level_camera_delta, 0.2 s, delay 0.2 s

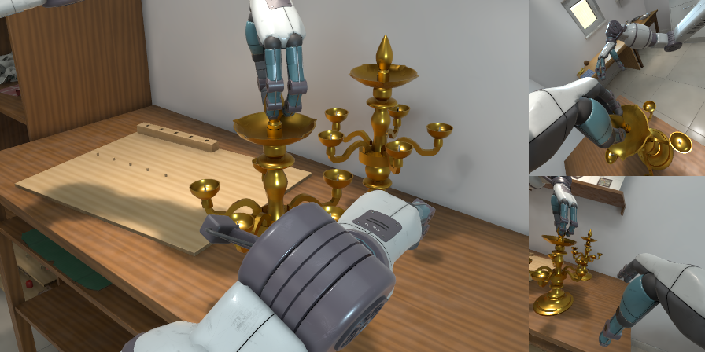R 95 386 566, 3 86 52, 65 -41 64, 119, tips 21 -14 152, 30 130 154, 6 130 155. L 8 295 894, 0 100 0, -34 0 94, 29, tips 21 -33 153, 34 -82 155, 9 -83 155. Base. Camera 664, -1 42 91, 100 3 0

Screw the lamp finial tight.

R500500499500500500500t500500500i500500500m500500500 L499499499498427498509t501504500i499495500m500496500 B500500500
